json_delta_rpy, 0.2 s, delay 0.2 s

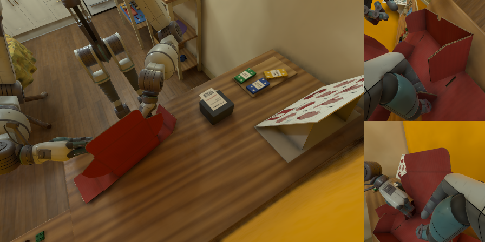R 516 -190 149, -26 67 -70, 78 57 26, 5, tips 21 40 153, 24 76 155, 9 55 93. L 556 22 28, 39 8 -92, -21 98 0, 0, tips 21 -47 153, 25 -65 154, 9 -57 75. Base. Camera 952 35 688, -49 18 -85, 50 86 -11

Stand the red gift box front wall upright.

{"right": {"position": {"x": -3.4, "y": 1.4, "z": 0.1}, "rotation": {"roll": 4.8, "pitch": 5.9, "yaw": -7.9}, "grip": 0.05}}
